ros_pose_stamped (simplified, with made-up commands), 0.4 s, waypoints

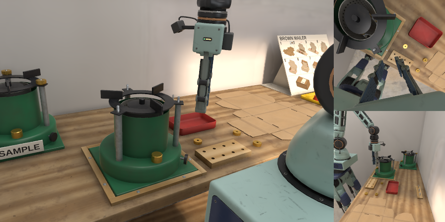R 368 -30 175, 0 0 -100, 72 -70 0, 40. Base. Camera -112 361 398, 79 -48 -39, -50 -87 5
pose: {position: {x: 0.3685, y: -0.0296, z: 0.1753}, orientation: {x: -0.921, y: -0.388, z: 0.000, w: 0.002}}
gripper: {position: 0.0400}
base: {forward: 0.0000, left: 0.0000, turn_left: 0.000}

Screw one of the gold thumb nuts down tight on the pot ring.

pose: {position: {x: 0.4346, y: -0.0921, z: 0.0640}, orientation: {x: -0.799, y: -0.601, z: 0.003, w: -0.006}}
base: {forward: -0.0002, left: 0.0001, turn_left: 0.000}
